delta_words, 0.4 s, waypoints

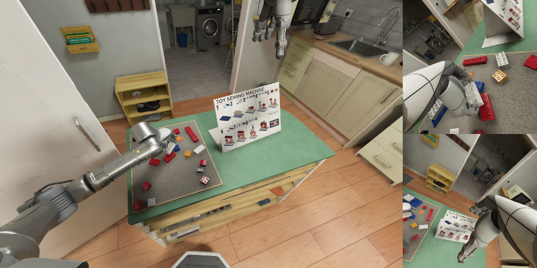R 168 146 443, 0 100 0, -11 0 99, 104, tips 9 -10 133, 25 112 135, 6 113 135, -11 113 131. L -167 661 509, 1 100 -1, -38 0 -92, 57, tips 13 -14 134, 26 -88 135, 7 -88 135, -11 -44 62. Base. Camera 736, 0 74 67, 100 0 0

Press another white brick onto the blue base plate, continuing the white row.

R up 1 cw 1m500500500 L left 60 down 10 away 90 ccw 20 tipleft 1 close 14t504461490i498521497m499520495r499497498 B500499500
